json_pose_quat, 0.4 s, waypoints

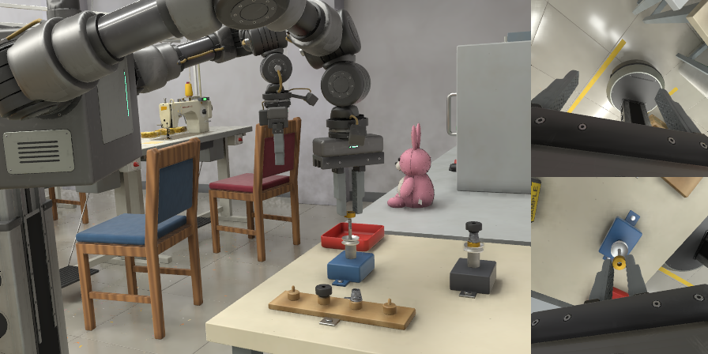R 566 -166 120, 0 0 -100, -95 -31 0, 19. L 445 259 155, 0 0 -100, 0 -100 0, 110. Camera 468 -1157 351, -4 98 -17, 100 3 -5
{"right": {"position": [0.566, -0.166, 0.120], "rotation": [0.000, 0.809, -0.588, -0.001], "gripper": 0.019}, "left": {"position": [0.445, 0.259, 0.155], "rotation": [0.000, 1.000, 0.000, -0.001], "gripper": 0.110}}

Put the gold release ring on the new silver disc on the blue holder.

{"right": {"position": [0.566, -0.166, 0.117], "rotation": [0.000, 0.808, -0.589, -0.001], "gripper": 0.014}}
